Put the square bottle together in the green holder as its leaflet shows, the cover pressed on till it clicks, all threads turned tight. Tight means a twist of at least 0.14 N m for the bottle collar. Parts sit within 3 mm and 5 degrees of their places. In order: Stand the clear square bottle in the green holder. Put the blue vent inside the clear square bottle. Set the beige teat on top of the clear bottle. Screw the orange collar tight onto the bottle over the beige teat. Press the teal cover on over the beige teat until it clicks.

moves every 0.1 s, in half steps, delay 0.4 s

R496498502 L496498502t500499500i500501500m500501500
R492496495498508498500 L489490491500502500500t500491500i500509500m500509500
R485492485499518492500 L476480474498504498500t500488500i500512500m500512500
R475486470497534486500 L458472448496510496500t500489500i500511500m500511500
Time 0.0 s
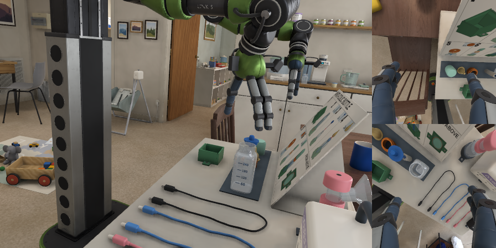C516 R535536399505600498536496407126t500425646i512574647m488574647e468464432 L602535500502600495458496409126t500575645i512426647m488426647e527463547

R462478454496550480500 L439468422495516493500t500489500i500511500m500511500
R449472443494562475500 L426468403493524493500t500489500i500511500m500511500
R441468437492568473500 L417468394493528491500t500489500i500511500m500511500
R436464434492570473500 L417470390491532489500t500489500i500511500m500511500
R432460434492570473500 L415474390489532489500t500489500i500511500m500511500
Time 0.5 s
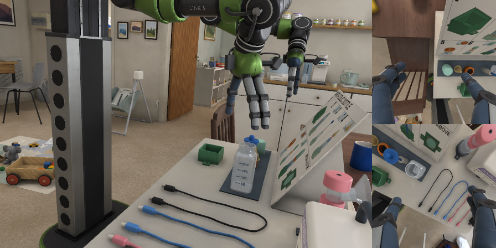C516 R533534395510599495520493402126t500425646i512574647m488574647e461470433 L597532492504600493454495411105t500562646i512440647m488440647e523467545

R426454433492570473500 L417476390489536489500t500489500i500511500m500511500
R418450432492570473500 L417478390489536489500t500496500i500503500m500503500
R410444434492568473500 L417478390489538489500t500483498i500513499m500513499
R403440437494564475500 L417478390487538489500t500496500i500503500m500503500
R399438443494558477500 L417478390487538489500t500483497i500514498m500514498
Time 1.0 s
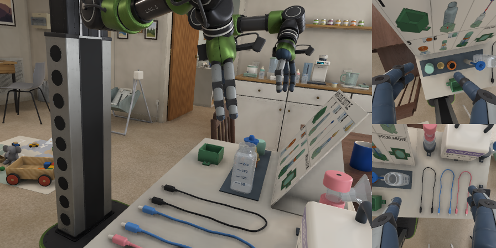C516 R520526380523595481469489406126t500425646i512574647m488574647e442483437 L580526469509599486435495424071t500545646i512456647m488456647e513472537

R398436447494550479500 L417478390487536489500t500505500i500497500m500497500
R398436453493542483500 L417480390489536489500i500497500m500497500
R401434459495536486500 L417480390489534489500
R413442468497528490500 L419480392491530489500
R430452478499520494500 L421480397491526491500
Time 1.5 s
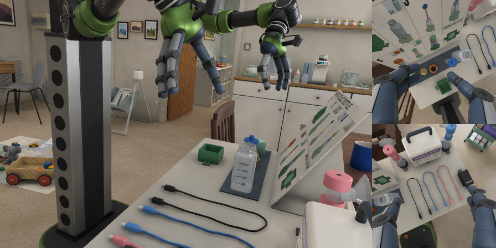C516 R501514366528590466429495430126t500425646i512574647m488574647e428490443 L564522445512596475417496445046t500531644i512467646m488467646e508470527

R453468488498512498500 L432482410493520493500
R474482496 L444486429494516495500
L464490453
R498496502
hold
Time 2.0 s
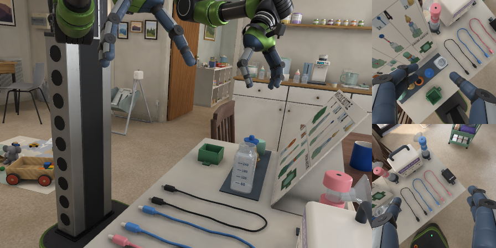C516 R484504359528587459417500444126t500425646i512574647m488574647e422491444 L549519424512594467407499463060t500540645i512462646m488462646e504465517

hold
hold
hold
hold
R498496504 L497496506
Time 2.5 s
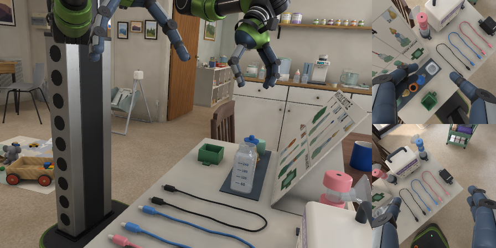C516 R483503358527587458416500446126t500425646i512574647m488574647e421491444 L543517415512593465405500468061t500540645i512462646m488462646e502461511

hold
hold
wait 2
R500498504
L498498504
hold
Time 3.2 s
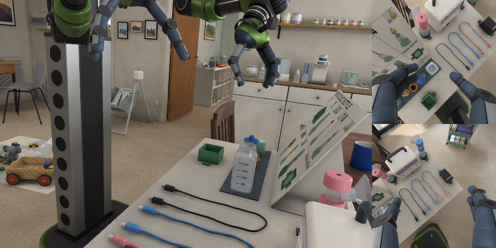C516 R482502359527587458416500446126t500425646i512574647m488574647e421491444 L543517415512593465405500468061t500540645i512462646m488462646e502461511

R498504504e500506498 L498504504e502504498
R498516504e500520498 L498516504e502516498
R498534504e500536498 L498534504e502532498
R500548502e500548500 L500550504e502542496
R500562502e500554502 L500562504e504546496
R500564502e500554502 L500564504e504548496
R500560504e500554502 L500558504e502548496
R500552504e500554500 L498552504e502548498
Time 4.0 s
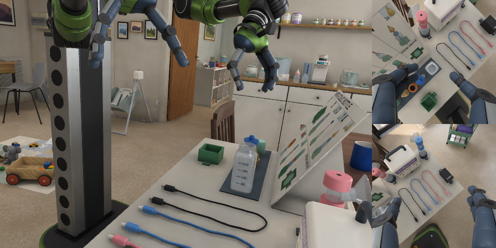C516 R482506359527587458416500446126t500425646i512574647m488574647e421494444 L543521415512593465405500468061t500540645i512462646m488462646e502464511

R498550504e500552498 L498550504e502548496
R498550504e500552498 L498550504e502548496
R498550504e500552498 L500550504e502548496
R500548502e502552496 L500548502e502548496
R500550502e502554498 L500550502e502548496
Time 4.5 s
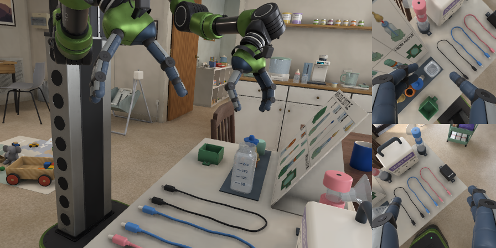C516 R482519359527587458416500446126t500425646i512574647m488574647e421505445 L543534415512593465405500468061t500540645i512462646m488462646e502475511

R500550502e502554498 L498550504e502550496
R500550504e500554498 L498550504e502550498
R500542504e502552496 L498542504e502550498
R500528504e503542494 L500530504e502542498
hold
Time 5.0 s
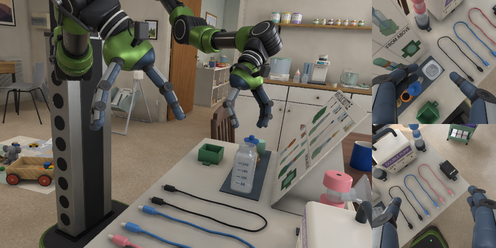C516 R482530359527587458416500446126t500425646i512574647m488574647e421517445 L543545415512593465405500468061t500540645i512462646m488462646e502486511

hold
R498500502
hold
hold
L498498502
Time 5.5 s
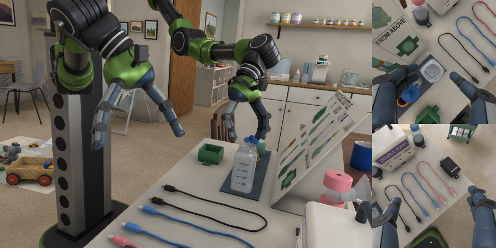C516 R483537359527587458416500445126t500425646i512574647m488574647e421526444 L543552416512593465405500468061t500540645i512462646m488462646e502496511

L498500502
L500512502
L500526502
L500538502498502500500
L500540502
L500530502
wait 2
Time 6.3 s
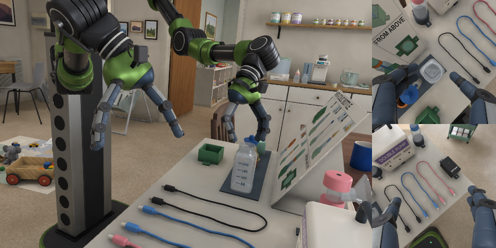C516 R482537359527587458416500446126t500425646i512574647m488574647e421526444 L543555415512593465405500468061t500540645i512462646m488462646e503496511

hold
Lt500497500i500502500m500502500
Lt500495500i500505500m500505500
hold
Lt500495500i500505500m500505500
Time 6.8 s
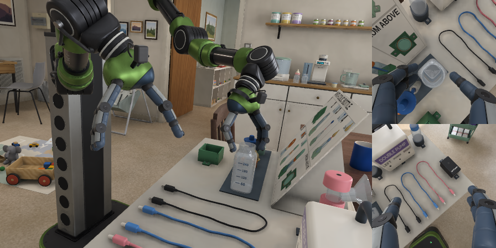C516 R482537359527587458416500446126t500425646i512574647m488574647e421526444 L544559415512593464405500469060t500540645i512462646m488462646e503495510

Lt500495500i500505500m500505500
Lt500495500i500505500m500505500
Lt500495500i500505500m500505500
Lt500495500i500505500m500505500
Lt500496500i500505500m500505500
Lt500501500i500505500m500505500
